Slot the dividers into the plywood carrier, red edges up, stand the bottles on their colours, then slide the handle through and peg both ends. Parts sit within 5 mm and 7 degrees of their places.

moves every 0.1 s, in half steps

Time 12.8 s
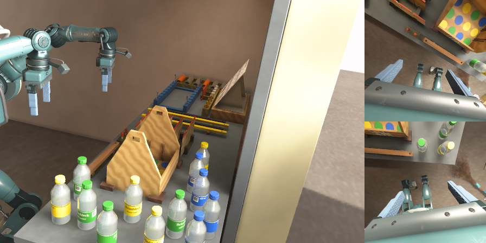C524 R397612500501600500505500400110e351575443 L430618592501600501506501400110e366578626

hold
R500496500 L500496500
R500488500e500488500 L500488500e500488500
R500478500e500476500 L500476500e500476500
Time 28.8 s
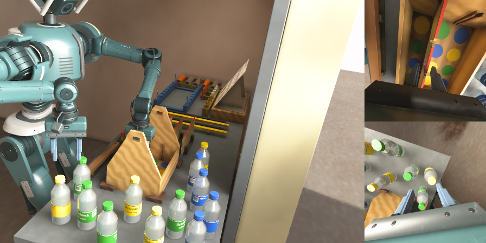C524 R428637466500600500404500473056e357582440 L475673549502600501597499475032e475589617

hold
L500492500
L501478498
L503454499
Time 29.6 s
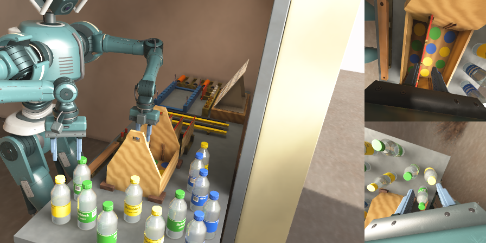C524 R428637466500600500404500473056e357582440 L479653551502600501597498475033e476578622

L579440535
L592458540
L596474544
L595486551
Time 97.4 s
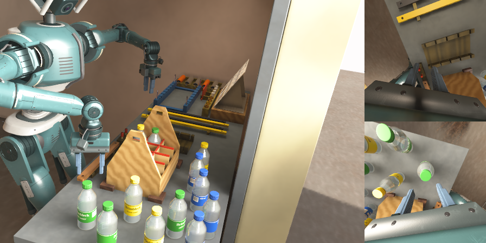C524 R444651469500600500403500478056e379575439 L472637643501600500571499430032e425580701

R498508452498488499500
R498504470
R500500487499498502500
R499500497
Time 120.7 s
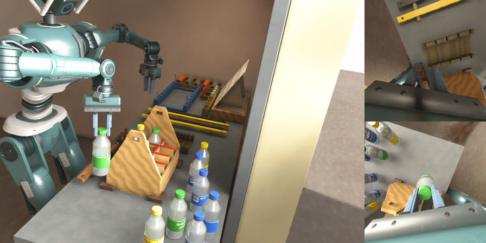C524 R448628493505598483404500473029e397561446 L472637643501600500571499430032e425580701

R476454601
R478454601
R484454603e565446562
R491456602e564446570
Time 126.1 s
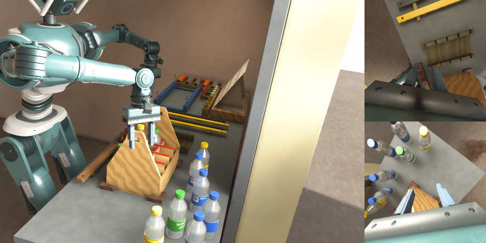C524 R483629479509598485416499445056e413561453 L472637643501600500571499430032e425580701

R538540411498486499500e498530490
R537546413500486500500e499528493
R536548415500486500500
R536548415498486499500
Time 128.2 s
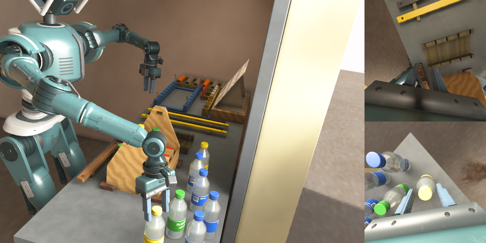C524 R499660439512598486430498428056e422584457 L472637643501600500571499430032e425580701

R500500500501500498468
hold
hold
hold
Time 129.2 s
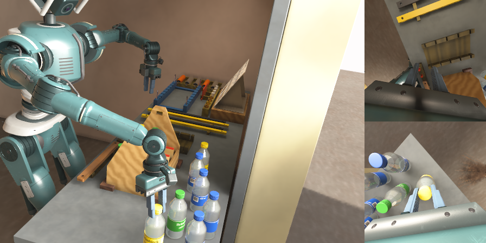C524 R499657439512598486430498428029e421582457 L472637643501600500571499430032e425580701

R501408514
R502396530
R502398547500500500504e493444501
R504408565e496446507
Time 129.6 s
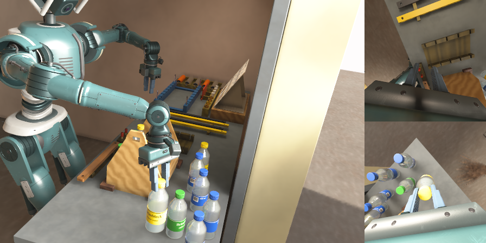C524 R500637445512598486430498429029e419572455 L472637643501600500571499430032e425580701

R505420580e502454513
R506434591
R507444599
R505454605
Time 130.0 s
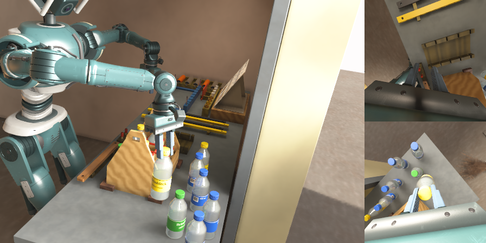C524 R501622464512598486430498429029e421563459 L472637643501600500571499430032e425580701

R505460609501500498500
R504466611
R504472611
R502480612e532476546
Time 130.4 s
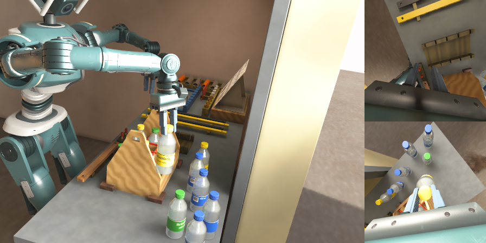C524 R502616485513598486430499429029e426558466 L472637643501600500571499430032e425580701

R501488614e534478552
R501500614e535488553
R499510613e536496555
R497520612e537504558
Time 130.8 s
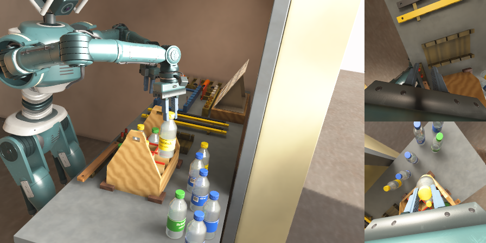C524 R502615513513598486430499429029e434555478 L472637643501600500571499430032e425580701

R496530609e535508562
R496536606e532510563
R496536602
R497532591
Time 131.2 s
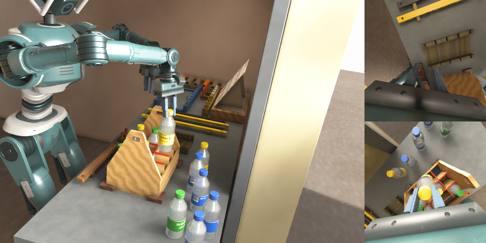C524 R502622536513598486430499429029e441558492 L472637643501600500571499430032e425580701

R497526573
R499518549
R498510529
R500502513
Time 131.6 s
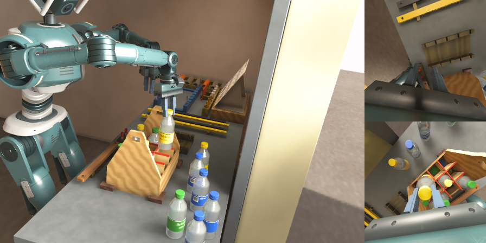C524 R502627548513598486430500429029e445561501 L472637643501600500571499430032e425580701

hold
hold
hold
R499510497
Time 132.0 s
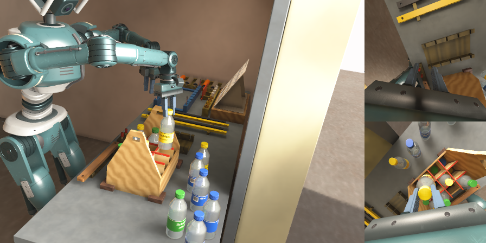C524 R502627549513598486430500429029e445561501 L472637643501600500571499430032e425580701

R499522497
R501534498
R500542500
R499558502
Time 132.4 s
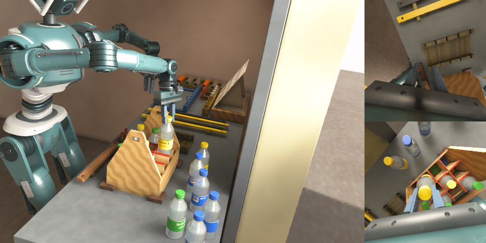C524 R502636548513598486430500429029e446564501 L472637643501600500571499430032e425580701

R499572502
R500576500
R500572500
R498560499
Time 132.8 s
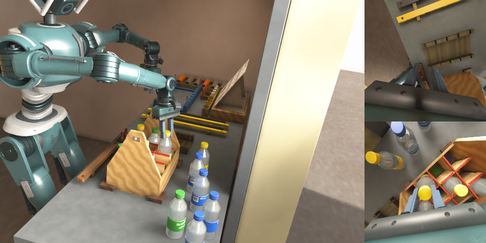C524 R502652548513598486430500429029e448573502 L472637643501600500571499430032e425580701

R498544499
R500530500
R499520502
R500508500
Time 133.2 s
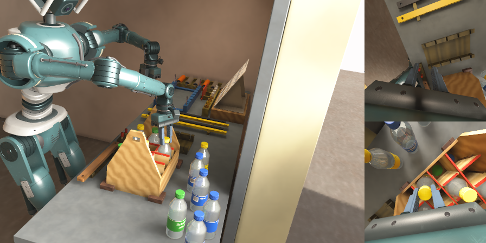C524 R502658548514598486430500428029e448577503 L472637643501600500571499430032e425580701

R500506500
hold
hold
R500508500500500500527
hold
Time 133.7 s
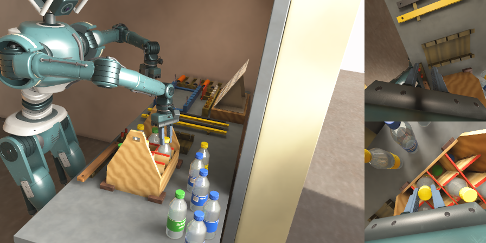C524 R502658548514598486430500428029e448578504 L472637643501600500571499430032e425580701

hold
hold
hold
hold
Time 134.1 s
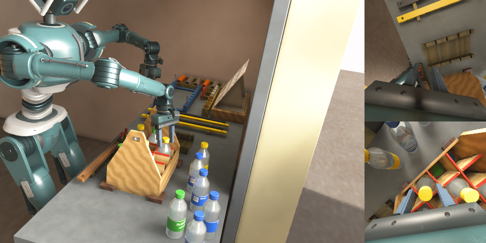C524 R502659548514598486430500428056e448578504 L472637643501600500571499430032e425580701

R501492498
R501476498
R503454499e498468499
R506434497
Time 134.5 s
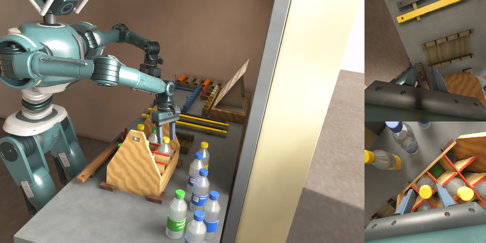C524 R502654548514598486430500429056e448575503 L472637643501600500571499430032e425580701

R510436473
R516456436
R521480409
R521494400498500499500
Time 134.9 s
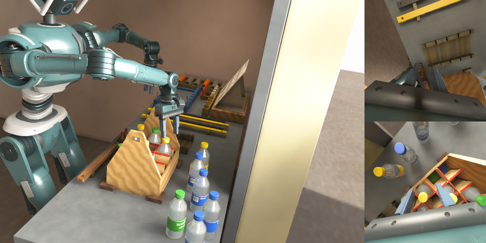C524 R505644536513598486430500429056e445569495 L472637643501600500571499430032e425580701

R518502398496500495500
R516506397494500494500
R517508396496500495500
R517510396496500495500
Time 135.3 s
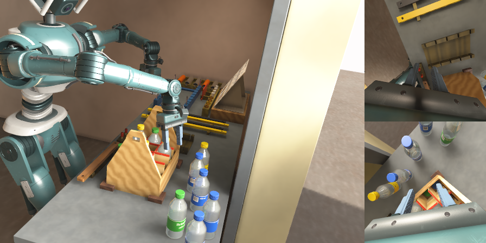C524 R509645514516597483430499428056e441570483 L472637643501600500571499430032e425580701

R517510396494500494500
R516510397494500494500
R516510397496500495500e479504466
R515512395494500494500
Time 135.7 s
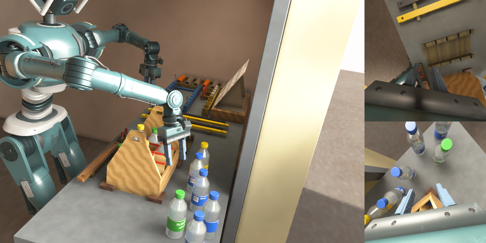C524 R512647491520596480430499428056e436571474 L472637643501600500571499430032e425580701

R516510397494502494500
R514512401496500495500
R514512410496500495500
R513512425496500495500
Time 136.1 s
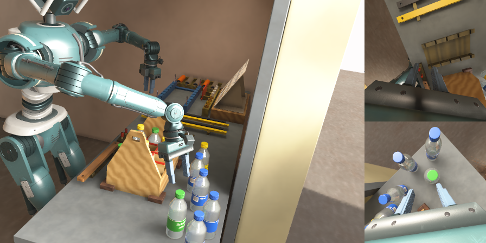C524 R515649470523594476430499429056e432575468 L472637643501600500571499430032e425580701

R508510446497500496500
R505506464
R502504483498500499500
hold
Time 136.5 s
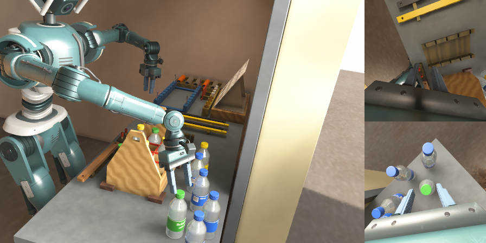C524 R516651461524594475430499428056e432577467 L472637643501600500571499430032e425580701

hold
R502500501
hold
hold
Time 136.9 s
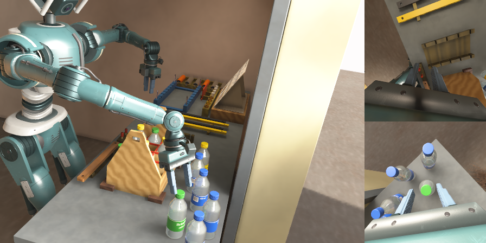C524 R516651461525594475430499428056e432577467 L472637643501600500571499430032e425580701

R500518500
R500536500
R501542498
R501536498
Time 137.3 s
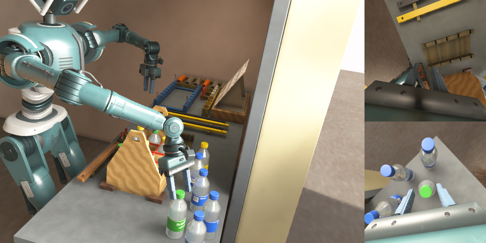C524 R517657461524594475430499428056e433581468 L472637643501600500571499430032e425580701

R500522500
hold
hold
hold
R500498500500500500468
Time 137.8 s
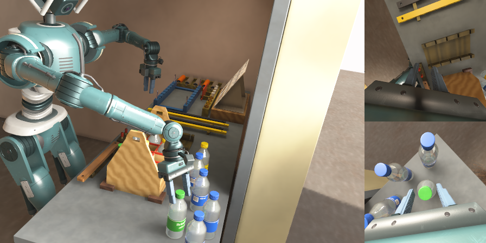C524 R517660461525594475430499428056e433582469 L472637643501600500571499430032e425580701

hold
hold
hold
hold
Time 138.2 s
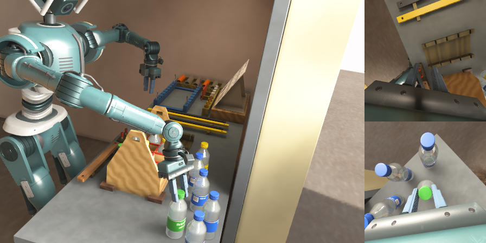C524 R517660461524594475430499428029e433582469 L472637643501600500571499430032e425580701

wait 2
R500500500500500500493
R500494500
R500484500
R500466513
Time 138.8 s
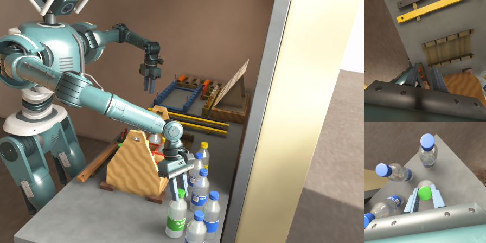C524 R516658461524594475430499428029e433582469 L472637643501600500571499430032e425580701

R498450538
R497438562498502499500
R496434575500506500500
R495434581501508498500e509450521
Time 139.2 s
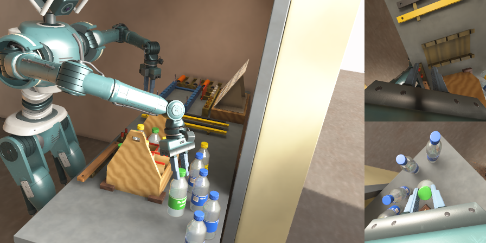C524 R516647473524594474429499430029e433574470 L472637643501600500571499430032e425580701

R494438583501510498500
R492440584500512500500
R488444586500512500500
R484448589500512500500
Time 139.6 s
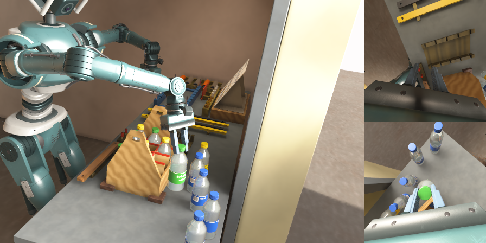C524 R514635491522593472423499436029e436565476 L472637643501600500571499430032e425580701

R482450590500512500500
R476458592500510500500
R469470592500510500500
R463482591500512500500
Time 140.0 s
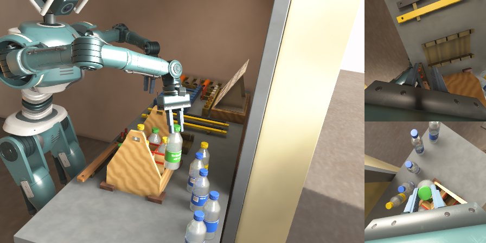C524 R508626513520593470417499444029e439559485 L472637643501600500571499430032e425580701

R456494587500512500500
R454502578500510500500
R460506563
R471506546500502500500e504490522
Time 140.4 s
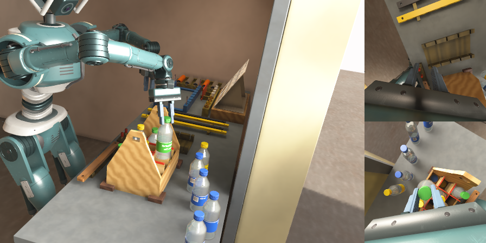C524 R500627529518593469414500449029e441557492 L472637643501600500571499430032e425580701

R481502531
R490498515
R496498507
hold
hold
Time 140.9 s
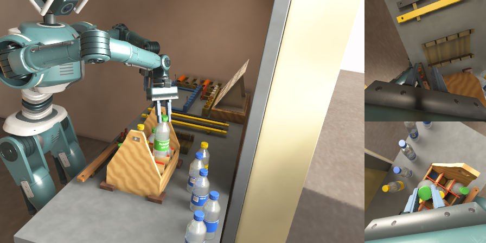C524 R498627532518593469414500449029e441556494 L472637643501600500571499430032e425580701

hold
R499508497
R499520497501500498500
R498534499
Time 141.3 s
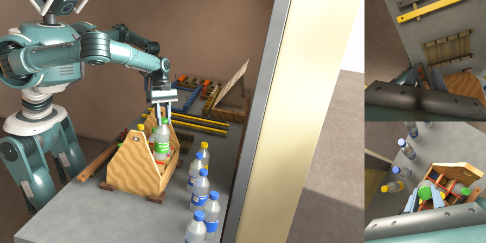C524 R498631532519593470414501449029e442557494 L472637643501600500571499430032e425580701

R500544500
R500558500
R500570500
R499574502
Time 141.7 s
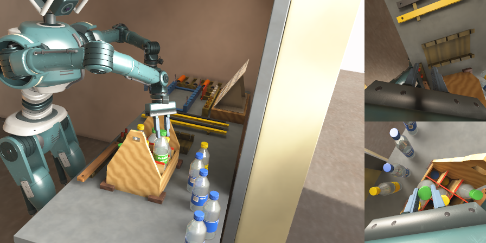C524 R498645532519593469414501449029e444563494 L472637643501600500571499430032e425580701

R499572502
R497558501
R497542501
R500528500
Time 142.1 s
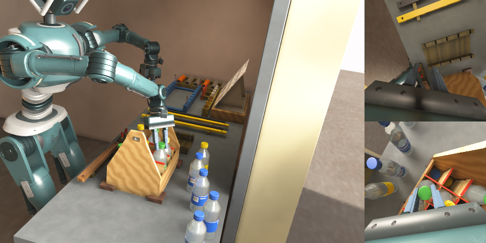C524 R498657532519593469414501449029e446571496 L472637643501600500571499430032e425580701

R500518500
R500508500
hold
hold
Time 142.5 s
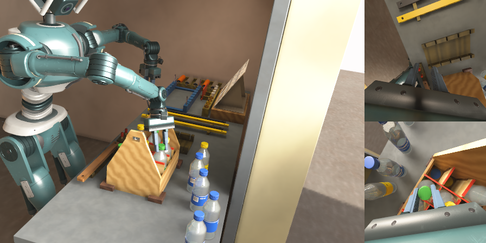C524 R498658532519593469414500449029e446572497 L472637643501600500571499430032e425580701

R498508499502500501527
hold
hold
hold
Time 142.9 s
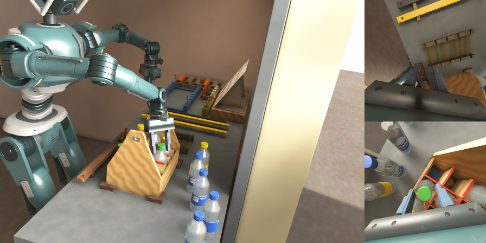C524 R498659532518594470414500449055e446573496 L472637643501600500571499430032e425580701

hold
hold
R500496500
R502482501498500499500
R502468501498502499500
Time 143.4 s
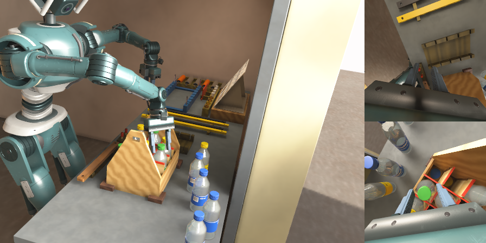C524 R498657532519593470414500449056e446572496 L472637643501600500571499430032e425580701

R499460502504512502500
R496460503507522504500
R499460502511530506500
R499464502513534505500
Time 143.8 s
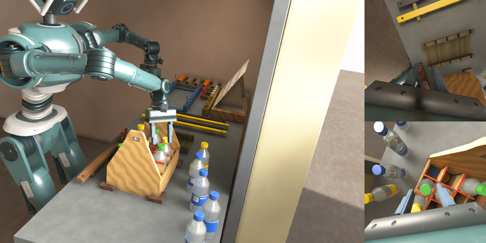C524 R498649532512595472408501462056e445569495 L472637643501600500571499430032e425580701

R499464502513536505500e496484495
R499462502512536504500
R502462501512536502500
R505466498513536500500
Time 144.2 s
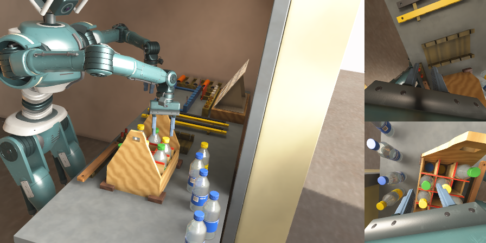C524 R497641532503598479401501488056e444566494 L472637643501600500571499430032e425580701

R515472497513534500500
R523480494513534500500
R531492494514536499500
R535502494514536499500
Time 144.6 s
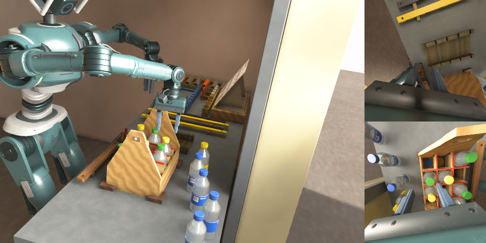C524 R502636531500599489401502515056e444566492 L472637643501600500571499430032e425580701

R537508495513536498500
R538510497514534496500
R538512497513534493500
R538512497513536493500
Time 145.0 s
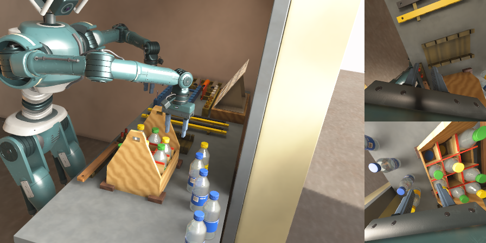C524 R510638530502600500409502541056e445571494 L472637643501600500571499430032e425580701

R538514497513536493500
R539514498511534492500
R538514497511534492500
R538516497509536491500
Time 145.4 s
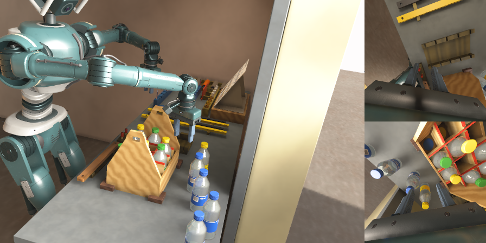C524 R517641530507600506421501561056e446575496 L472637643501600500571499430032e425580701

R536518496510536490500
R536518496508534489500
R536518492508536489500
R535522494508536489500
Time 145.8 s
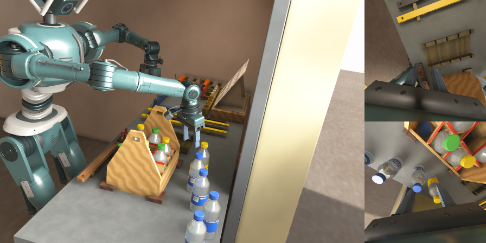C524 R526645529518598511443502582056e447579497 L472637643501600500571499430032e425580701

R535522494507534488500
R534520495505534487500
R530518495504530488500
R523516494505524491500
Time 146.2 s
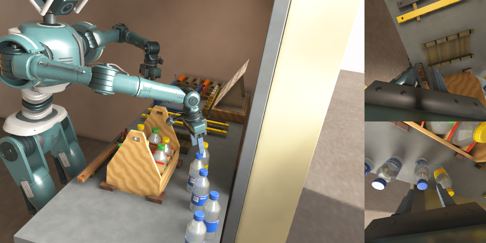C524 R533649528530595509465502594056e447582499 L472637643501600500571499430032e425580701

R516510495503516495500
R508506498500510496500
R504504500
hold
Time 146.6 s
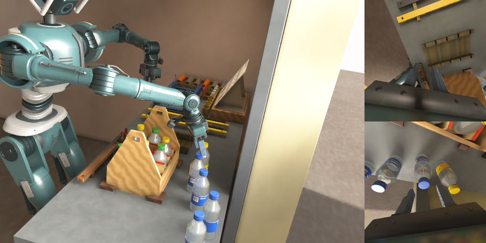C524 R536651527534594507473502596056e448583500 L472637643501600500571499430032e425580701

R500500500
hold
R500502500
R500518500
R500534500
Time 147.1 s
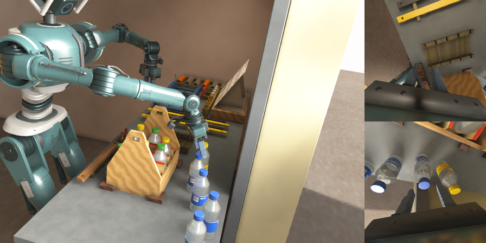C524 R536652527534594507473502596056e448584501 L472637643501600500571499430032e425580701

R501540498
R501536498
R500522500
hold
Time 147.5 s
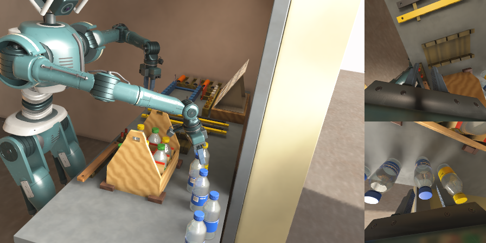C524 R536659527533594507473502596056e448589503 L472637643501600500571499430032e425580701

R500500500
hold
R501500498500500500469
hold
hold
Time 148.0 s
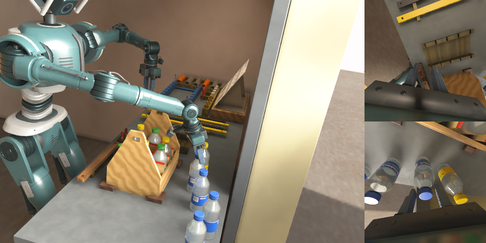C524 R536660527534594507473502596042e448589503 L472637643501600500571499430032e425580701

hold
hold
R500500500500500500493
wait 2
R500498500500500500504
